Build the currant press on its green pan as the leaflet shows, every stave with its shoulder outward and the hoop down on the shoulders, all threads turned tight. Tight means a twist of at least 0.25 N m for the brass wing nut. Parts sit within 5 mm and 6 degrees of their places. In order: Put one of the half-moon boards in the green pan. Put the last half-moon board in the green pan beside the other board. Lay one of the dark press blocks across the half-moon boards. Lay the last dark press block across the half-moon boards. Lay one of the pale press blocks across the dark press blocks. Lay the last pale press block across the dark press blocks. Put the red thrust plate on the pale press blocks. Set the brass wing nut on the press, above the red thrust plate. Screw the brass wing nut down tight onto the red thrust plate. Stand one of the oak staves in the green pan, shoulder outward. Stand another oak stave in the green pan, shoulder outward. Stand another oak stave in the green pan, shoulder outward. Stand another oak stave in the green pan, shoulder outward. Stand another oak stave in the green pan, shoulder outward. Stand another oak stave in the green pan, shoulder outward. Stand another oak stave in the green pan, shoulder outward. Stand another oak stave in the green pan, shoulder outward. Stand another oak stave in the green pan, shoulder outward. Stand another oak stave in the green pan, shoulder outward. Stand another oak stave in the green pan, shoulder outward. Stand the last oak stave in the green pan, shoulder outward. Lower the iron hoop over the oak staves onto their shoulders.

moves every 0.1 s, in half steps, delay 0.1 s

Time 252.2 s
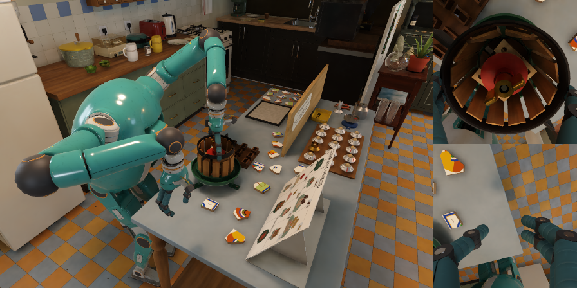C535 R471658389500600500430500429046t500468645i512531647m488531647e403602358 L499661471499600500517500401126t500585639i512416640m488416640e493572539

L500514500
hold
hold
L500502500t500488505i500510504m500510504
Lt500499500i500500501m500500501
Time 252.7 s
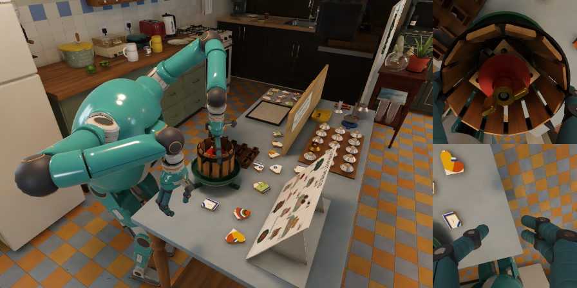C535 R471658389500600500430500429046t500468645i512531647m488531647e403602358 L499664471498600501516502401126t500586638i512413639m488414639e494573537

Lt500502499i500499499m500499499
Lt500503498i500498498m500498498
Lt500504497i500497497m500497497
Lt500508494i500492494m500492494
Lt500510492i500489493m500489493
Li500492495m500492495
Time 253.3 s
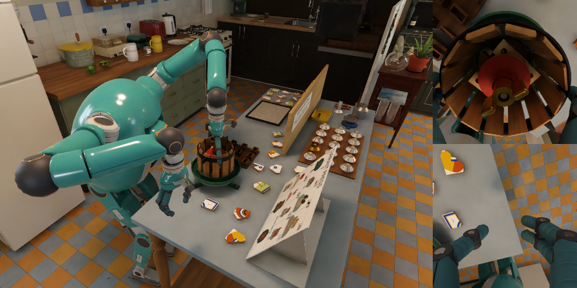C535 R471658389500600500430500429046t500468645i512531647m488531647e403602358 L499664471498600501517501401126t500592634i512409635m488409635e494573537

Lt500504497
Lm500498499
L500492500
L500480500
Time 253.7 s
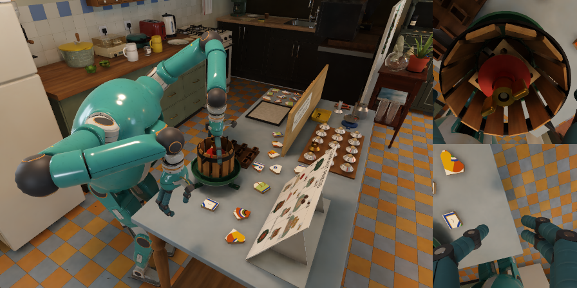C535 R471658389500600500430500429046t500468645i512531647m488531647e403602358 L499664471498600501516501401126t500598629i512404632m488403632e494573537

L499458502
L499434504
L500418515
L501412534e474464547
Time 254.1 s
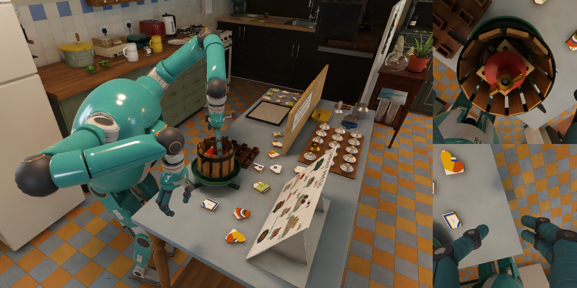C535 R471658389500600500430500429046t500468645i512531647m488531647e403602358 L499653471499600501516501401126t500598629i512404632m488403632e492570540

L500418550
L499432560
L499450556
L499466539e498502545
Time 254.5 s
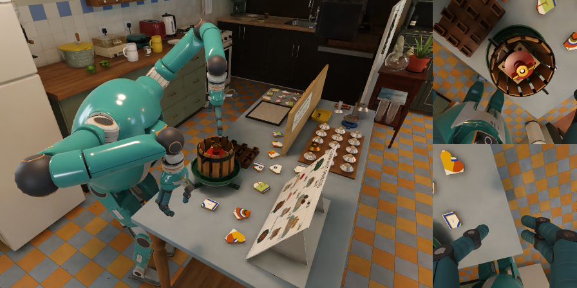C535 R471658389500600500430500429046t500468645i512531647m488531647e403602358 L499636484499600500517501401126t500598629i512404632m488403632e487563556

L500482521e507510527
L500494508e505508510
hold
hold
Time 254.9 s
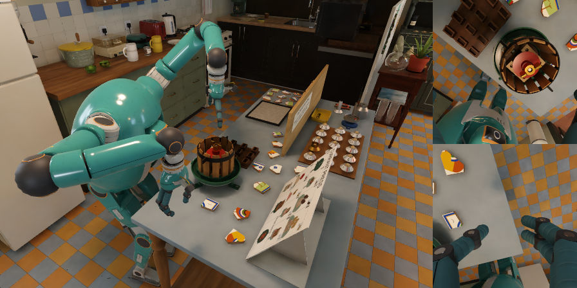C535 R471658389500600500430500429046t500468645i512531647m488531647e403602358 L499633486499600501516501401126t500598629i512404632m488403632e487564559

hold
hold
hold
hold
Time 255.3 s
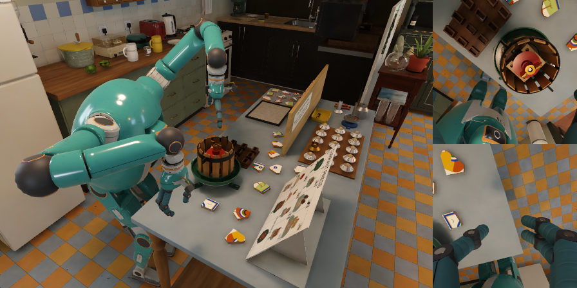C535 R471658389500600500430500429046t500468645i512531647m488531647e403602358 L499633486499600501516501401126t500598629i512404632m488403632e487564559

hold
hold
hold
hold
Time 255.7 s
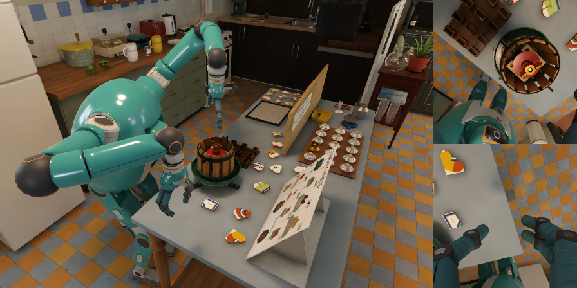C535 R471658389500600500430500429046t500468645i512531647m488531647e403602358 L499633486499600501516501401126t500598629i512404632m488403632e487564559

done
